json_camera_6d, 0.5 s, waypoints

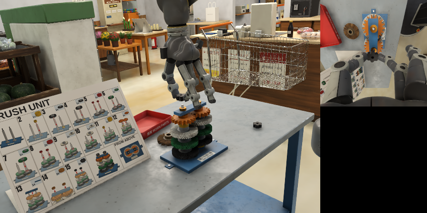R 67 -41 874, 9 93 35, 62 23 -75, 26, tips 0 -29 175, 30 96 176, 0 20 177, -30 97 176. Base. Camera 1306, -9 -93 -35
{"arm": {"position": [0.067, -0.041, 0.874], "rotation": [0.781, -0.284, 0.556, 0.618, 0.226, -0.753], "gripper": 0.026, "thumb": [0.000, -0.029, 0.175], "index": [0.030, 0.096, 0.176], "middle": [0.000, 0.020, 0.177], "ring": [-0.030, 0.097, 0.176]}, "base": [0.000, 0.000, 0.000]}

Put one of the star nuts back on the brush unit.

{"arm": {"position": [0.069, -0.033, 0.877], "rotation": [0.785, -0.280, 0.553, 0.614, 0.228, -0.756], "gripper": 0.011, "thumb": [0.000, -0.016, 0.172], "index": [0.030, 0.096, 0.176], "middle": [0.000, 0.000, 0.169], "ring": [-0.030, 0.097, 0.176]}, "base": [0.000, 0.000, 0.000]}
